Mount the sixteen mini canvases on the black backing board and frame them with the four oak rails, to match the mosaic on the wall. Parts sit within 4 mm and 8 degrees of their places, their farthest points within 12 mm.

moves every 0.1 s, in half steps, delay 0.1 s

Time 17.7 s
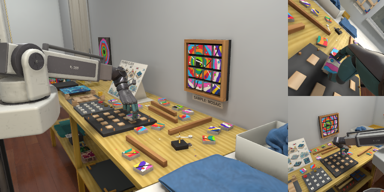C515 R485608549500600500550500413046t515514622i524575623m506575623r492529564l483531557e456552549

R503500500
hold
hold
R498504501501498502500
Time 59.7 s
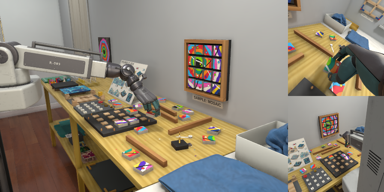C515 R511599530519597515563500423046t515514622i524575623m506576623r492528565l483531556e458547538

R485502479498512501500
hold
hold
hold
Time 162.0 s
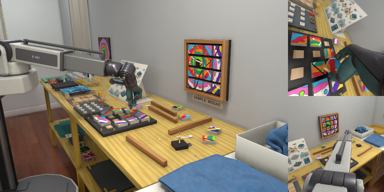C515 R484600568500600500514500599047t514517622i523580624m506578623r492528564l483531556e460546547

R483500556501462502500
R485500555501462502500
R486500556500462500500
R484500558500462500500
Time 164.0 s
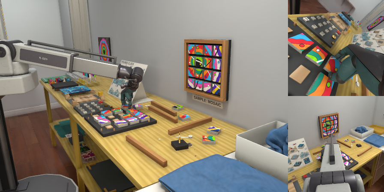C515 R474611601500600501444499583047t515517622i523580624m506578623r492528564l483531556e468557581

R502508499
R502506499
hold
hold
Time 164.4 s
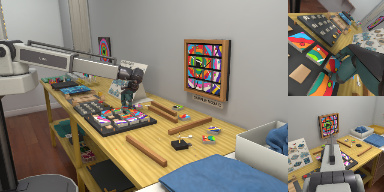C515 R474613601500600501444499583048t515517622i523580624m506579623r492528565l483531556e468558581

Rt500515497i500497500m500487497
R502500499t500505499i500499500m500495499r500500499
Rt500499500i500501500m500501500r500500501
R502498499r499500500
R502496499t500499500i500501500r500500499
R500490500t500498500i500501500m500501500r500500499
R500480500t500496500i500503500m500502500
R498470501503500500500t500490500i500508499m500508500r500500503l500499504
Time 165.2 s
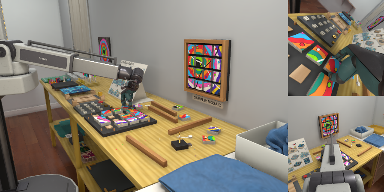C515 R474611601500600501444499583051t515515622i523582624m506581623r492528565l483531557e468556581

R493476515505500504500t500492500i500509499m500508500r500501506l500500504
R485484528506500505500l499500509
R480494538510500508500l500500505
R479504539510500508500r499501503l500501508
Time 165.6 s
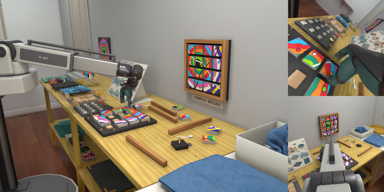C515 R471606605497600504444495582068t515507622i523591623m506588623r492529571l482531563e466554583

R486512525508500504500i500499500r499501503l500501506
R496516508r499501503
R500520500i501498500r500501503
R502524499i501498500r500501503l500501502
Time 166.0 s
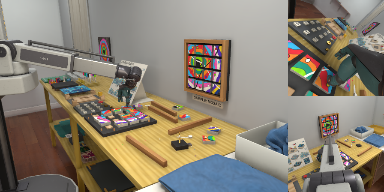C515 R469609610495599509444490582068t515507622i523590623m506589623r491531576l482531568e465558585

R502524499l500501502
R500526500t500499501
R501526502
Rt501497502
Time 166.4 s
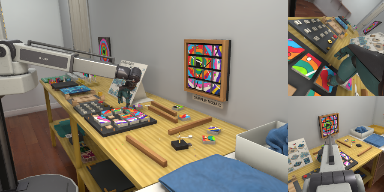C515 R469610609496600507444492582065t514509621i524588623m506589623r491532578l481532570e465558585

R501526502
hold
R501522502t501495502i500501500m500501500
R503502500506500505500t501492502i500503500m500503500
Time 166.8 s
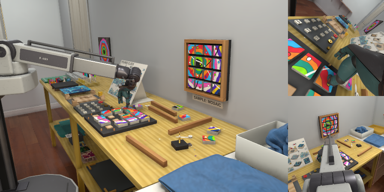C515 R469610609497600506444493582065t515508621i524588623m506589623r491532578l481532570e465558586

R506478501t501492502
R524458513504500502500t500492501
R542448529499500498500t500499499
R562468542495500496500t499503499
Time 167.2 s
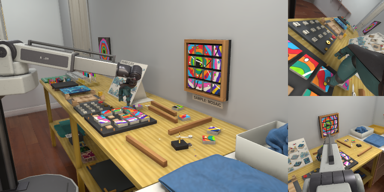C515 R471605611495600507444492582076t516501623i524591622m506591623r491532578l481532570e467554587

R571494548492500496500
R564520543494500495500
R550536533494500495500
R531542520
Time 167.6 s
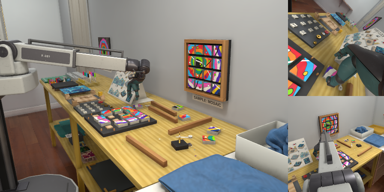C515 R484603620498600502444498582073t515503622i524591622m506591623r491532578l481532570e479550597

R514536510
R504522502
hold
hold
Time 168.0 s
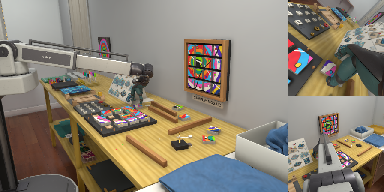C515 R488610623500600500443500582073t515503622i524591622m506591623r491532578l481532570e482556600

hold
R502512499499500498500t500503500i500496501m500497500
R502524499t500504500i500495501m500496500
R500530500t500504500m500496500
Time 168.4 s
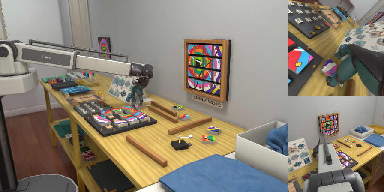C515 R488612623500600500443500582070t515504622i524589623m506590623r491532578l481532570e482557600

R499528498t500503500m500495500
R499522498t500503500i500499500m500495500
R502514499m500495500
R502508499t500503500i500498500m500495500
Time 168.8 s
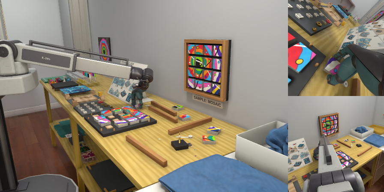C515 R488617623500600500443500582062t515509622i524586623m506584623r491532578l481532570e482562600

Rt500503500i500497500m500495500
Rt500503500m500494500
Rt500503500i500498500m500494500
Rt500503500i500498500m500494500
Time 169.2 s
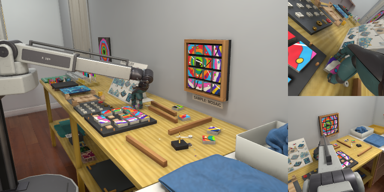C515 R488618623500600500443500582054t515512622i524583623m506578623r491532578l481532570e482563600

Rt500500499m500499500
Rt500499500i500498500
hold
Ri500498500
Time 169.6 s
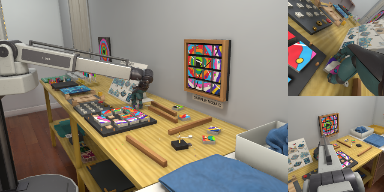C515 R488618623501600500443500582053t515511622i524581623m506577624r491532578l481532570e482563600

hold
hold
Ri500499500
hold
Ri500499500
Ri500498500
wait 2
Ri500497500
Ri500493500
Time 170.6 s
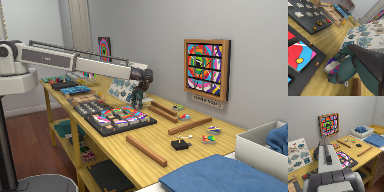C515 R488618623501600500443500582051t515511622i524577623m506577623r491532578l481532570e482563600

Ri500492500
Rt500505499i500496499m500497499
Rt501516497i499494499m500492498r500499497l501500498
Rt502525495i498489498m500488497r500499496l502499496
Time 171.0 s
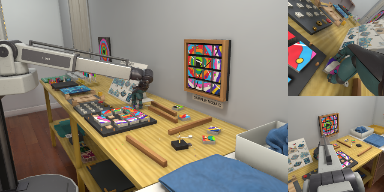C515 R488618623501600500443500582048t515512622i524575623m506575623r491532578l481532570e482563600

Rt502527493i498485497m500487496r500499496
R500480500t502525494r500499496l502499496
R500452500r500499496l502500496
R488430489m500487496r500499496l501499496
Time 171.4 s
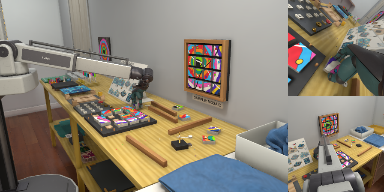C515 R488615623501600500443500582046t516514622i524575623m506575623r492530574l483531565e482562600

R469422473r500499496l501499496
R447434456500502500500r500499496l500499496
R431460443
R421482436500502500500i498485498r500499496
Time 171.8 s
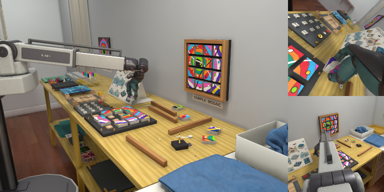C515 R480600616501600500444501583046t515514622i524575623m506575623r492529570l483530560e475548595

R418496433r500499496l501501498
R418500433500502503500
R420502434500504503500r500500496l500501499
R420502434
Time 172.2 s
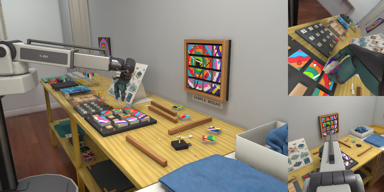C515 R460599600501600500446500584046t516514622i524575623m506575623r492528566l484531557e453546580

R418500433498502501500
R418500433498502501500
R420500434498502501500
R425512438498502501500
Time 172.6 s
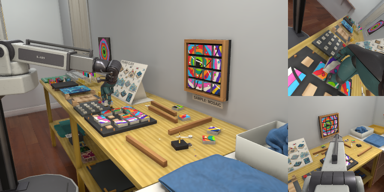C515 R444599587501600500447501585046t516514622i524575623m506575623r492528565l483531557e439545571

R431526443
R452536460
R476540480
R494532495498500501500
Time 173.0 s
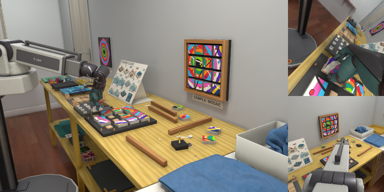C515 R431606577501600500448501585046t516514622i524575623m506575623r492528565l483531557e424550561

hold
R502502499
hold
hold
R503506500
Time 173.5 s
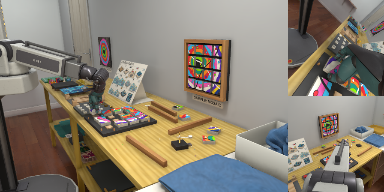C515 R431608576501600499448501586046t516514622i524575623m506575623r492528565l483531557e424552561

R504516499501498502500
R504518499502496503500
R504516499501498502500
R503514500
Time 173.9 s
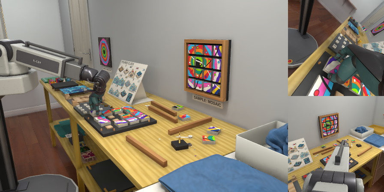C515 R431610576500600500447500585046t516514622i524575623m506575623r492528565l483531557e426554561

R500512500
R500508500
R502506499
R503504500
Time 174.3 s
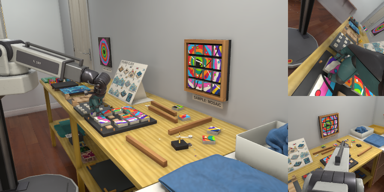C515 R431613576500600500447500585046t516514622i524575623m506575623r492528565l483531557e426556561

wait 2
Rt501523495i499486498m499488497
R502500499t500511498i500494499m500495499r500500499
Rt500499500i499500500m501500500r500500501
R503498500i500501500m500501500r499500500
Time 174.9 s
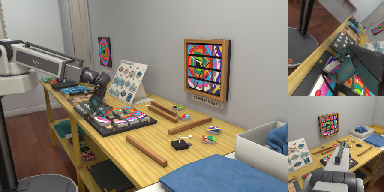C515 R431613576500600500447500585047t516514622i524576623m506576623r492528565l483531557e426556561

R503496500r500500499
R502490499t500499500i500501500m500501500r500500499
R502480499t500497500i500501500m500501500
R500472503t500494500i499506500m500506500r500500502l500500502
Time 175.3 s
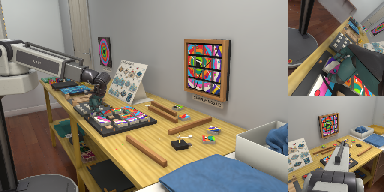C515 R431611576500600500447500585050t516512622i524578623m506578623r492528565l483531557e426556561

R493476515505500504500t500493500i500510500m500510500r500500503l499501505
R487486526509500506500t499494500i500510500m500510500r499502506l499500506
R484496533512500506500t499498500m500506500r499502506l500501509
R484504536512500506500t499501500r500501505l500501507
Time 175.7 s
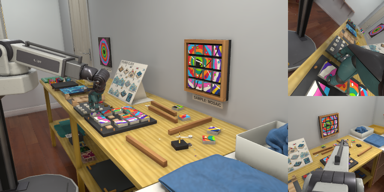C515 R429607580498600504447495585068t515505622i524588623m507587623r492529570l482531562e425552562

R490510524508500504500r500501503
R497516510r500501503
R500520500501500502500r500501503l500501502
R502522499
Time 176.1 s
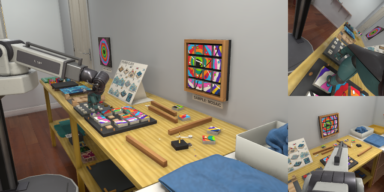C515 R427609585495599509447490584067t515506622i524589623m507588623r492531576l482532567e424555564

R502524499t501501500l500500503
R503528500r500500501
R501528502l500500501
Rl501500501
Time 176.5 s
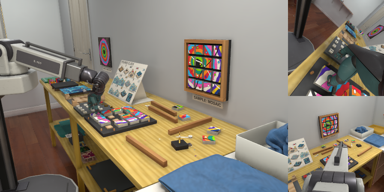C515 R427610584497600506447493585066t514508621i524589623m507588623r492531578l482532570e423556565

hold
Rt502499501
R501520502t501499501m500499500
R501496502i500501500
R502468510509502506500t501505500i500498500m500496499r500500498l500500499
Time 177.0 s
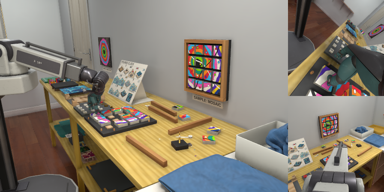C515 R427610584497600505447494585066t515508621i524589623m507588623r492531578l482532571e423556565

R509450537505512504500t501515499i499494501m500492499r500499496l501499497
R515450570500522500500t501521498i499490501m500489499l502499496
R518470595499526498500t499496501i500500499m500502501r500500501l500500502
R520488605499530498500t499489501i500503500m500506501l500501502
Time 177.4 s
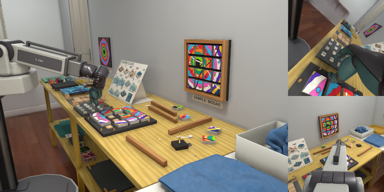C515 R429601595496600507456492590043t516522621i523582624m506579622r492530576l483531567e422548574

R522498607499532498500
R522500607499532498500i500502500l500501501
R522500607496530498500
R523500609496530498500l500500501
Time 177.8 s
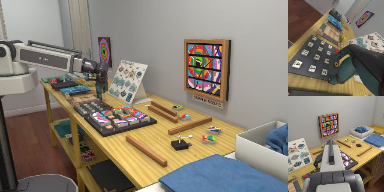C515 R433601615498600505475495597062t515509622i523586623m507586623r492531578l482532570e420547587

R523500609498532497500
R522500607499532498500
R520500601499530498500
R520500594499528498500
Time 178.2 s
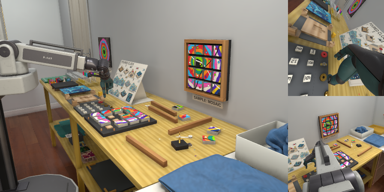C515 R437601638499600502497498600063t515509622i523587623m507586623r492531578l482532570e418546605

R517500576499522498500
R514500554499516498500
R507498527
R503498508
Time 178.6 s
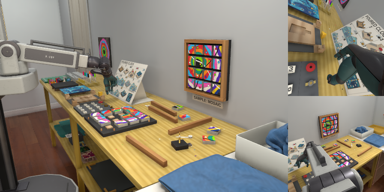C515 R440601655499600500513500599063t515509622i523587623m507586623r492531578l482532570e417546619

hold
R502502499
hold
hold
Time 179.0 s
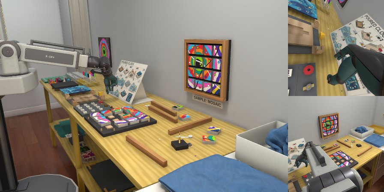C515 R440601656500600500514500599063t515509622i523587623m507586623r492531578l482532570e417546620

B500499500
B502494500
B504487500
B506480500
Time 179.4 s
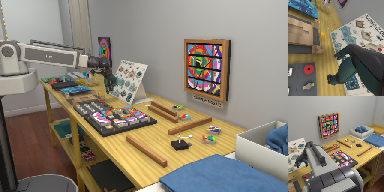C515 R441601655500600500514500599063t515509622i523587623m507586623r492531578l482532570e417546619

B508474500
B509467500
B511461500
B513456500
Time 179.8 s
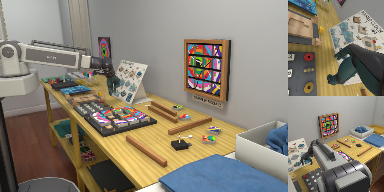C515 R449601642500600500514500599063t515509622i523587623m507586623r492531578l482532570e425546605

B514451500
B516446500
B517441500
B518438500
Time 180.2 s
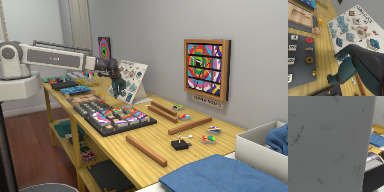C515 R461601621500600500514500599063t515509622i523587623m507586623r492531578l482532570e437546585

B519435500
B520433500
B520431500
B520430500
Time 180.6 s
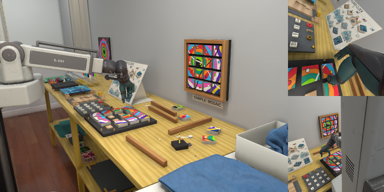C515 R476601595500600500514500599063t515509622i523587623m507586623r492531578l482532570e452546559

B520430500
B520431500
B520432500
B519434500
